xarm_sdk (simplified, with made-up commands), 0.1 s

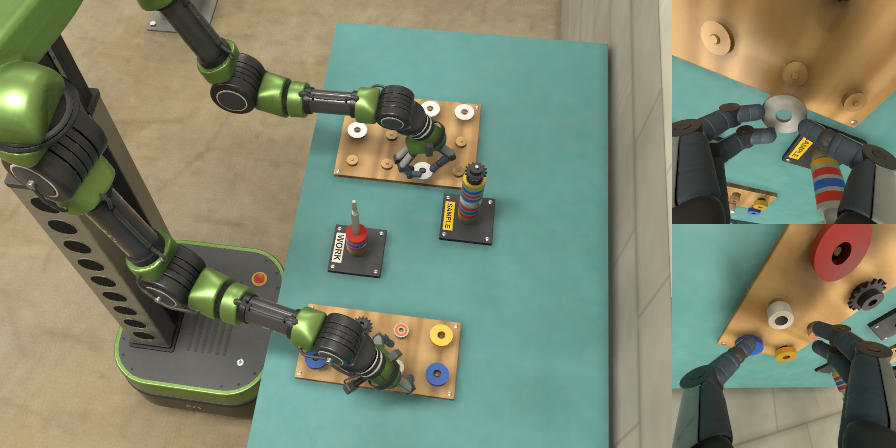R 622 -289 63, 23 41 -88, -70 70 14, 62, tips 0 -40 146, 12 39 147, -12 39 147. L 625 183 45, 1 -14 -99, 95 31 -4, 26, tips 0 23 129, 12 -27 132, -12 -14 128. Base. Camera 672 -815 1604, -13 47 -87, 99 16 -6
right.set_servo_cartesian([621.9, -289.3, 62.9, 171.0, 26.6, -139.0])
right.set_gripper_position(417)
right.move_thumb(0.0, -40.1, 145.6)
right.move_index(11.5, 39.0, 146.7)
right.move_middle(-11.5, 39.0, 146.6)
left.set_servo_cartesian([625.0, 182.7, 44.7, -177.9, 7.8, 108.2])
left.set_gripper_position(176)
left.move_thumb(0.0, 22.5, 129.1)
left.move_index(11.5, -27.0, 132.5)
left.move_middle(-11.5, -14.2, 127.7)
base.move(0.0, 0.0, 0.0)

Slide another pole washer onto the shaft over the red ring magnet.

right.set_servo_cartesian([621.8, -289.3, 63.0, 171.0, 26.6, -139.0])
right.set_gripper_position(421)
right.move_thumb(0.0, -40.0, 145.7)
right.move_index(11.5, 39.3, 146.7)
right.move_middle(-11.5, 39.4, 146.5)
left.set_servo_cartesian([624.2, 205.8, 38.0, -177.9, 7.3, 110.7])
left.set_gripper_position(75)
left.move_thumb(0.0, 12.4, 124.3)
left.move_index(11.5, -13.2, 126.7)
left.move_middle(-11.5, -13.9, 127.6)
base.move(0.1, 0.1, 0.0)
